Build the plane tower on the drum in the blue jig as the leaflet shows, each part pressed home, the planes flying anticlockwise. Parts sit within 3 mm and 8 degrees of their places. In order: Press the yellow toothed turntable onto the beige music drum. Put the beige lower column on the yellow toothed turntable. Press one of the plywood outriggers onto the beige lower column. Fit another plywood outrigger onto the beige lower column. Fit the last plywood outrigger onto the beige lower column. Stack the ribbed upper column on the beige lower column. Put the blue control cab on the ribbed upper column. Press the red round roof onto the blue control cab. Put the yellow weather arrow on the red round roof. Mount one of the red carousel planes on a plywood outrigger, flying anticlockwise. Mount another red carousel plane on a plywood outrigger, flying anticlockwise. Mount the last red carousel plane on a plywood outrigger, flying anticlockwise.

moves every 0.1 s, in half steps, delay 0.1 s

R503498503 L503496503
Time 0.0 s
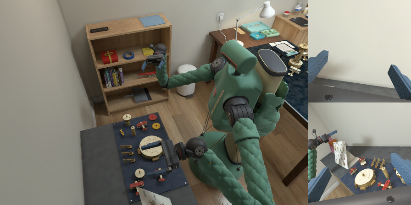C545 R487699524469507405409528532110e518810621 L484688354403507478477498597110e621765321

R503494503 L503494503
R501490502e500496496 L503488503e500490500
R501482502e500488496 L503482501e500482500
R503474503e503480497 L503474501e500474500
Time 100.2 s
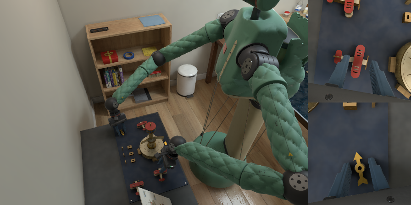C545 R438782458524588459414500449024e502714580 L500765387460591493482500598037e612663319

R503496501
hold
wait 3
R503486501
R506472500
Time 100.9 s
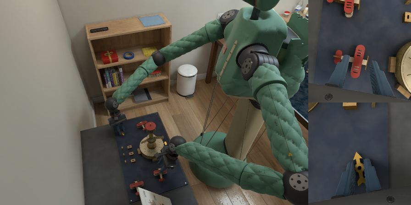C545 R438782458524588459414500449017e503714580 L500765387460591493482500598037e612663319

R513444495
R522420489498502501500
R530392484500504500500
R540380480500506500500
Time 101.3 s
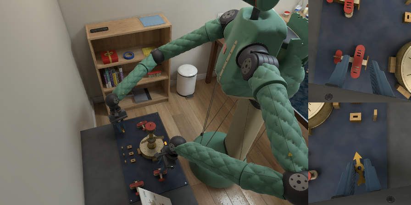C545 R441770456523588458413499450017e501710583 L500765387460591493482500598037e612663319

R550376474500508500500
R561384468499508498500e488474496
R570396460499510498500
R581402454499512498500
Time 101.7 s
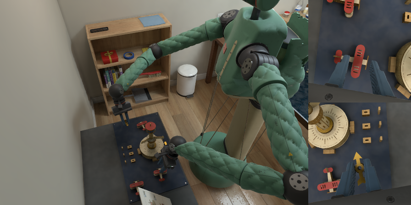C545 R452746450521588457411500455017e498703587 L500765387460591493482500598037e612663319

R588408451500512500500
R590410450500512500500
R591410448500512500500
R591412448499514498500
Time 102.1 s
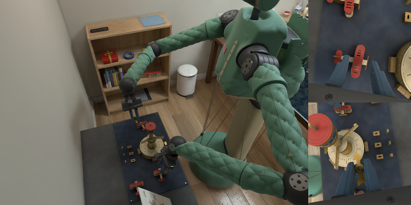C545 R469728440517588456407499463017e495698586 L500765387460591493482500598037e612663319

R585424452499512498500
R573444461499510498500
R559472469498508501500
R536500482
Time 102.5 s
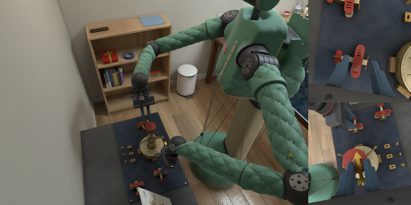C545 R485714430514588454404500471017e493693579 L500765387460591493482500598037e612663319

R519516493500502500500
R508518499
hold
R503502503
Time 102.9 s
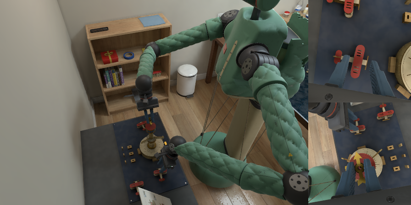C545 R488718428513588454404500473017e493694577 L500765387460591493482500598037e612663319

hold
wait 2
R503500501
R503502501
R503506501
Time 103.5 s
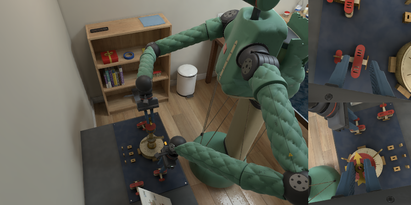C545 R488718428513588454404500473017e494695577 L500765387460591493482500598037e612663319

R501506502
R501508504
R503508503
R503508503
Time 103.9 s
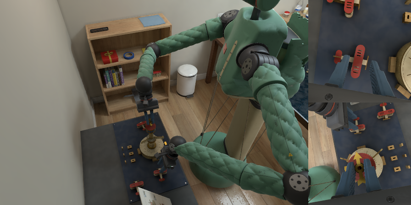C545 R488720428513588454404500473017e494696577 L500765387460591493482500598037e612663319

R503508501
R501508502
R503508501
R503508503
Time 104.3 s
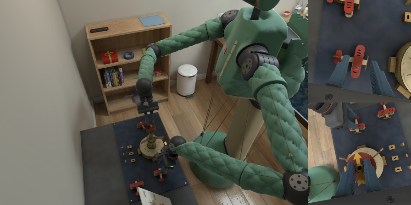C545 R488723428513588454404500473017e494697577 L500765387460591493482500598037e612663319

R503508503
R501508502
R501508502
R503510501
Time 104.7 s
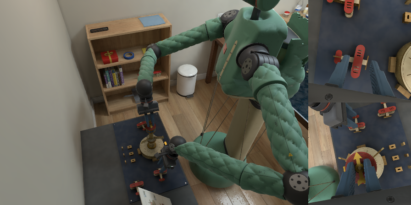C545 R488725428513588454404500473017e495698578 L500765387460591493482500598037e612663319

R503514501
R501498502
hold
hold
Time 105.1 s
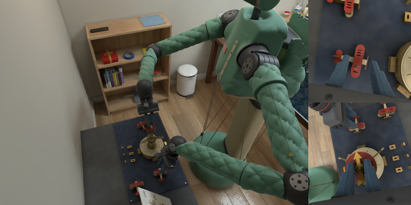C545 R488725428513588454404500473017e495698578 L500765387460591493482500598037e612663319

hold
hold
hold
hold
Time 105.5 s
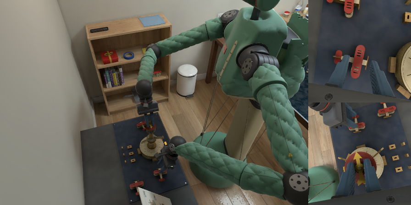C545 R488725428513588454404500473017e495698578 L500765387460591493482500598037e612663319

R503496503 L503510501
L501526502
L501544504
L501548504
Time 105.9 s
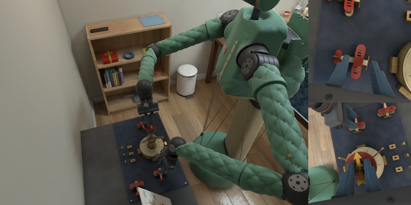C545 R488725428513588454404500473017e495698578 L500768387460591493482500598037e612665319

L503538503
L503520501
hold
hold
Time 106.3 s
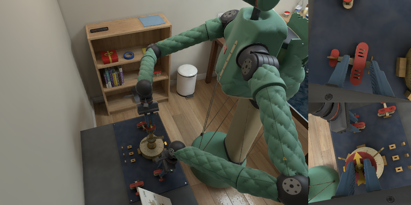C545 R488725428513588454404500473017e495698578 L500776387460591493482500598037e611671320

R503498501500500500517 L503496501500500500463
hold
hold
hold
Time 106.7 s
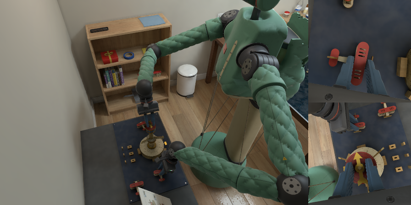C545 R488725428513588454404500473033e495698578 L500776387460591493482500598019e611671320

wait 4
R501498504
hold
hold
R503498503
hold
R503496503 L501496504
R501488504500502500500 L502486506
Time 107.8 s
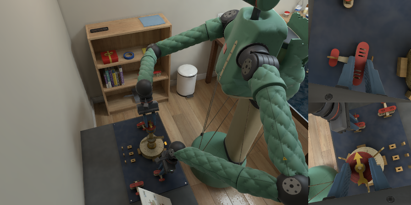C545 R488725429513588454404500473034e495698578 L500776387460591493482500598019e611671320

R500476506500504500500 L503470507500502500500
R498456516500512500500 L504444516500504500500
R492444529500524500500 L507418525500508500500
R485448544500538500500 L518398540498514501500
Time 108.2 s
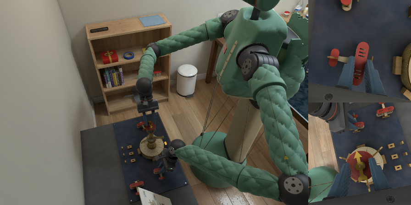C545 R488719430510588454402500479034e494694581 L500769389460591494484499599019e611665319

R479470557500548500500 L529390553498518501500
R476514565500556500500 L545396566500522500500
R475554568500560500500 L555408575502526499500
R473586568500560500500 L541416583502528499500
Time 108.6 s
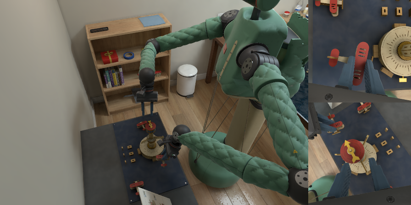C545 R483715440496588453400500509034e494694589 L505750398459591498495500600019e613656318

R473598568500558500500 L519424587500528500500
R474608570502560499500 L491434589500528500500
R474608572502562499503 L472448582500526500500
R474602572501560502500 L469478564500518500500
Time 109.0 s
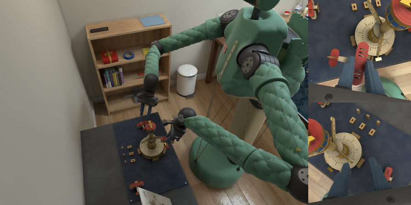C545 R478736454477588459413501550034e501706601 L510734416459591506515500599019e611658318

R477604573501558502500 L479502545500512500500
R482588565500552500500 L492516523500506500500
R486578557500546500500 L499518509
R489550538501532502500 L503512503
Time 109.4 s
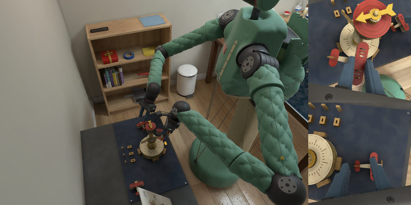C545 R472757468463589472440501580037e511720608 L505733425461591510524500597019e604673321

R493534526503520501500
R498512511
R500504504500502500500
hold
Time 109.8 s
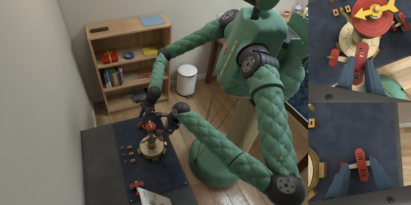C545 R471765474459589479454500589037e515725610 L505735425461591510524500597019e604674321

R503496501
hold
hold
R503496501
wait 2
R503496501 L501498502
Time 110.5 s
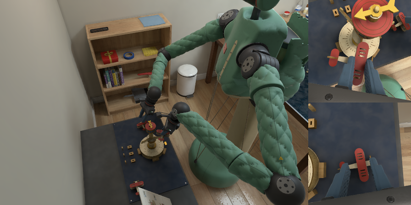C545 R471765474459589479454500589037e515725610 L505735425461591510524500597019e604674321

L501502502
L501504502
L501506502
L501506502
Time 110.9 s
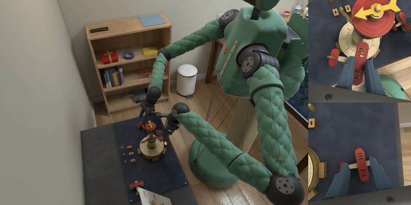C545 R471765474459589479454500589037e515725610 L504736425461591510524500597019e604675322

L501508502
L501508502
L501512502
L501510502
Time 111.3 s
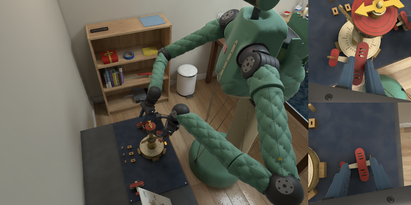C545 R471765474459589479454500589037e515725610 L504739425461591510524500597019e604676322

L501508502
L499512503
L499516503
L496518501502500499500
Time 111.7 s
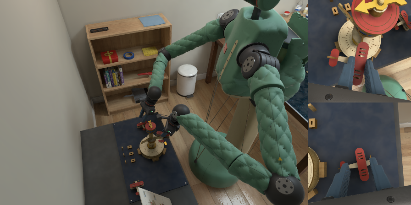C545 R471765474459588479454500589037e515725610 L505739425460591510524500597019e604677322

L496520501e493510505
L498498501500500500500e498506501
hold
hold
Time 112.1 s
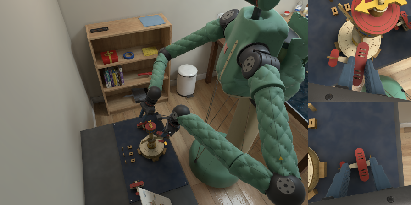C545 R471765474459589479454500589037e515725609 L504739425460591511525499597019e604676322

hold
hold
hold
R503512501
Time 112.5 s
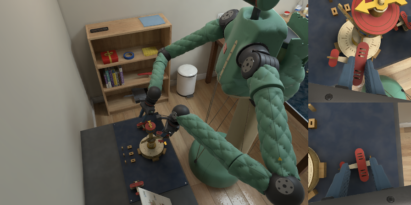C545 R471765474459589479454500589037e515725610 L504739425460591511525499597019e604676322

R501528502
R503544501
R501548502
R503536501
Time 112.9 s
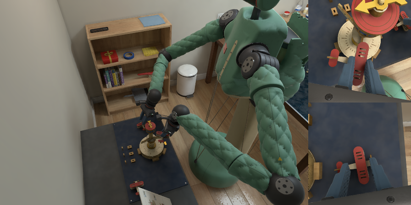C545 R471772474459589479454500589037e517727610 L504739425460591511525499597019e604676322

R501518502
R501506502
hold
R503498503
